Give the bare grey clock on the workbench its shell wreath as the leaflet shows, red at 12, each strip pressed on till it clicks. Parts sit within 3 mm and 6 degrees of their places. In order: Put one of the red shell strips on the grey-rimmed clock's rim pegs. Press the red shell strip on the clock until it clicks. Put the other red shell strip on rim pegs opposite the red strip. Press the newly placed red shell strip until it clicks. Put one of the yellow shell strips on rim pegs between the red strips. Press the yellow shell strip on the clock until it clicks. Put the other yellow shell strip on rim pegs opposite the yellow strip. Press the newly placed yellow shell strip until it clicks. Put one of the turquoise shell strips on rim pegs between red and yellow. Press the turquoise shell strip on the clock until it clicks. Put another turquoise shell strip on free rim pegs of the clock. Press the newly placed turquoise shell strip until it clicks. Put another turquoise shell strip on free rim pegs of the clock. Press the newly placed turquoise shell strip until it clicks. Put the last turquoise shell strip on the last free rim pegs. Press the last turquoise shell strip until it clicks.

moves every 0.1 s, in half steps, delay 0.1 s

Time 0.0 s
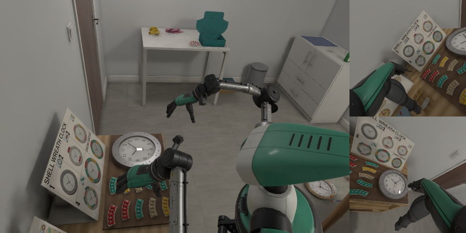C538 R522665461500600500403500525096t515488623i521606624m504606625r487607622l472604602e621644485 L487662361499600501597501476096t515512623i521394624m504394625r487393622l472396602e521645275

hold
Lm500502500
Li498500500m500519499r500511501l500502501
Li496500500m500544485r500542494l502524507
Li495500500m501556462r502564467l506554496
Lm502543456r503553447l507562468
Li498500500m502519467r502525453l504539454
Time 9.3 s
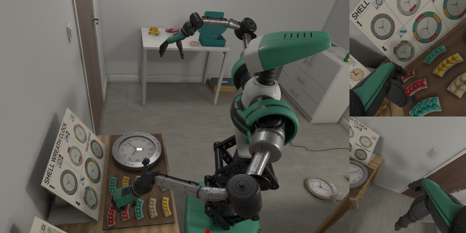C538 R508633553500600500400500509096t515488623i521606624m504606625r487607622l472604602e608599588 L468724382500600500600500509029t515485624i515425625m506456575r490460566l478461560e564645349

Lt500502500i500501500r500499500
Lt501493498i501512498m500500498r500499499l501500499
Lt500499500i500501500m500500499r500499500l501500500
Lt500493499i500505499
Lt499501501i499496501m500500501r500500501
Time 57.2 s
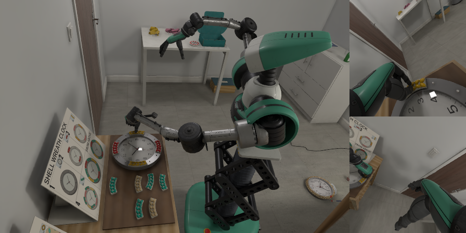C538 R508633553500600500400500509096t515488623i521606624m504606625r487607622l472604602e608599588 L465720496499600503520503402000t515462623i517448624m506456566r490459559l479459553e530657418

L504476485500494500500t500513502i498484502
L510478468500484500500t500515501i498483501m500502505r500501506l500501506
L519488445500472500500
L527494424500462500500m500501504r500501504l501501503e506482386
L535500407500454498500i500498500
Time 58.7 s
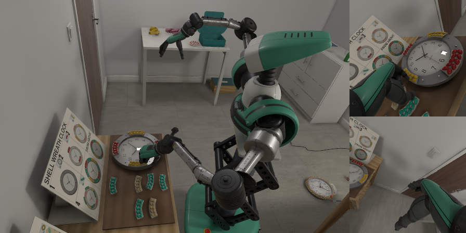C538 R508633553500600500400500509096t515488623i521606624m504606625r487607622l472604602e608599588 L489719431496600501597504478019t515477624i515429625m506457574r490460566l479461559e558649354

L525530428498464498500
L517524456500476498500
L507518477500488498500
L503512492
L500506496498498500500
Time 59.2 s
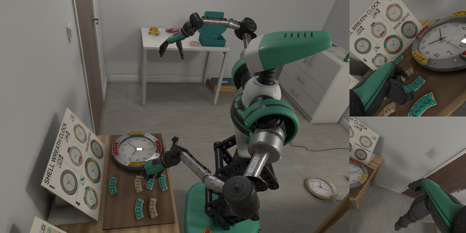C538 R508633553500600500400500509096t515488623i521606624m504606625r487607622l472604602e608599588 L493724420497600501600503496019t515477624i515429625m506457574r490460566l479461559e563650350

hold
L500500500
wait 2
L500502500
L498506500
L498508500
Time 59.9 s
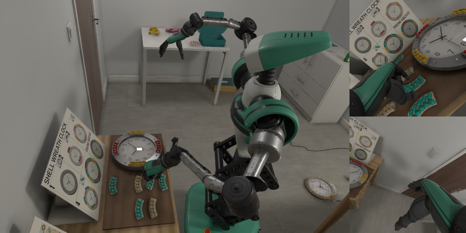C538 R508633553500600500400500509096t515488623i521606624m504606625r487607622l472604602e608599588 L492725420497600500600503497019t515477624i515429625m506457574r490460566l479461559e563650351

L498510500
L498510500
L500510500
L500510500
L500510498
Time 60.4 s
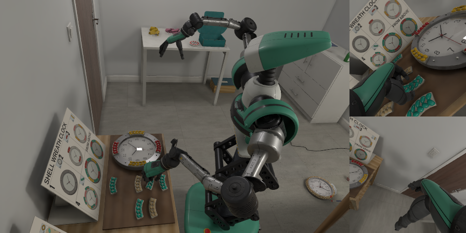C538 R508633553500600500400500509096t515488623i521606624m504606625r487607622l472604602e608599588 L492728420497600500600503497019t515477624i515429625m506457574r490460566l479461559e563651351

L500510498
L500510500
L500508500t500495500i500505500
L500506500t500489500i500510500
Lt500497500i500502500
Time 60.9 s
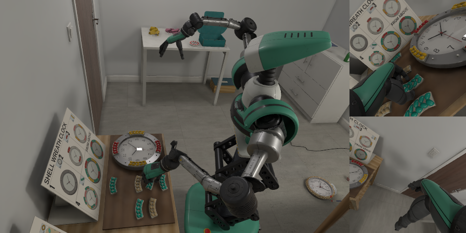C538 R508633553500600500400500509096t515488623i521606624m504606625r487607622l472604602e608599588 L492730420497600500600503497012t515472624i515434626m506457574r490460566l479461559e562652352

Lt500496499i500504499m500500498r500500498l500500498
Li501503499m500500497r500500497
L500498500t501493499i501507499l500500497
Lm500500497r500500497
Lm500500497r500500497l500500498
Lm500500497l500499498
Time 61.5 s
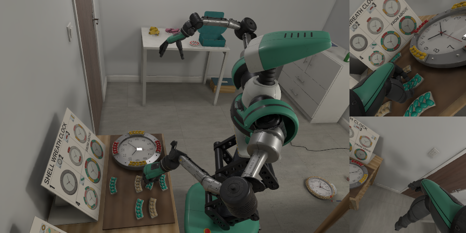C538 R508633553500600500400500509096t515488623i521606624m504606625r487607622l472604602e608599588 L492730420497600500600503497011t515472624i515434625m506457570r491460562l479461556e562652352

L500494500m500500497r500499498
L500484500m500499498
L500468500
L500452500m500499499r499499499l500500499
L499444510500506500500
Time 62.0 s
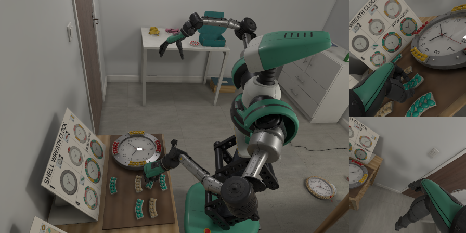C538 R508633553500600500400500509096t515488623i521606624m504606625r487607622l472604602e608599588 L492726420497600500600503497011t515472624i515434625m506456567r491459560l479460554e563650351

L500442530500518500500e492478499
L502456562500536500500
L502476596500554498500
L502498613502562498500
L501510607502560500500
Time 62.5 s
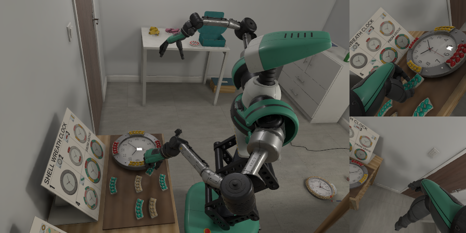C538 R508633553500600500400500509096t515488623i521606624m504606625r487607622l472604602e608599588 L492715435498600500595502468012t515472624i515434625m506456566r490459559l478460554e556649355

L500514583502548500500e460508535
L500514550500530500500e473502526
L501512522500514502500
L503508508
L500504500502500500500
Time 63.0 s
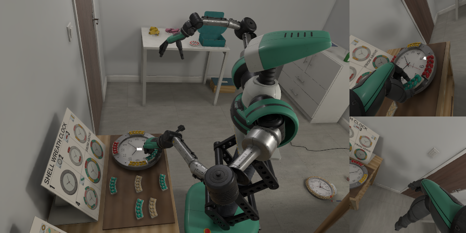C538 R508633553500600500400500509096t515488623i521606624m504606625r487607622l472604602e608599588 L493719450497600501581503441012t515472624i515434625m506456566r490459559l478460554e550650361

hold
hold
hold
L502500500
hold
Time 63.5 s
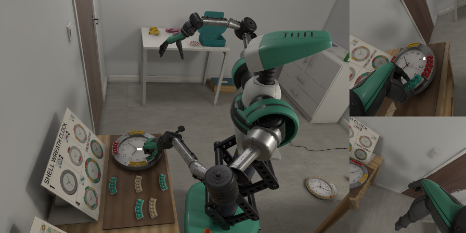C538 R508633553500600500400500509096t515488623i521606624m504606625r487607622l472604602e608599588 L492719450498600502581503442012t515472624i515434625m506456566r490459559l478460554e550650361

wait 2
L500502500
L504506500
L504510500
L504510500
L500510500
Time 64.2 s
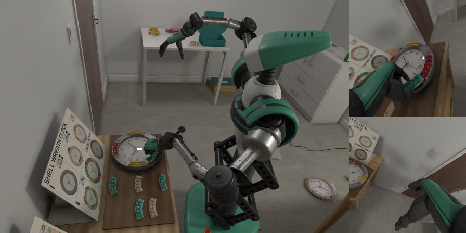C538 R508633553500600500400500509096t515488623i521606624m504606625r487607622l472604602e608599588 L493720450498600502581503442012t515472624i515434625m506456566r490459559l478460554e551651361

L500508500
L500506500
L500506500
hold
L500502500
